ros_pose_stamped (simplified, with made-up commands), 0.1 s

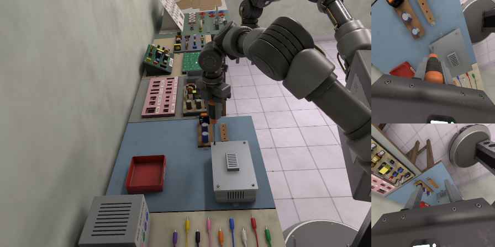R 478 -412 233, 4 34 -94, -99 12 0, 55. L 543 -40 216, 1 0 -100, -87 49 0, 29. Camera 372 720 782, 27 -74 -61, -96 -27 -10
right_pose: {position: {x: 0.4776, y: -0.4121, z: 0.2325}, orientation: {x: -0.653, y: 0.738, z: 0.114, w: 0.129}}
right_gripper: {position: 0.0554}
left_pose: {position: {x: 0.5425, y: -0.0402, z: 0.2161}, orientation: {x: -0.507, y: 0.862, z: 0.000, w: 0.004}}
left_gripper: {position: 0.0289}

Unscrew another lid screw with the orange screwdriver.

right_pose: {position: {x: 0.4787, y: -0.4121, z: 0.2325}, orientation: {x: -0.653, y: 0.738, z: 0.114, w: 0.128}}
left_pose: {position: {x: 0.5425, y: -0.0413, z: 0.2139}, orientation: {x: -0.716, y: 0.698, z: -0.002, w: 0.001}}
left_gripper: {position: 0.0002}
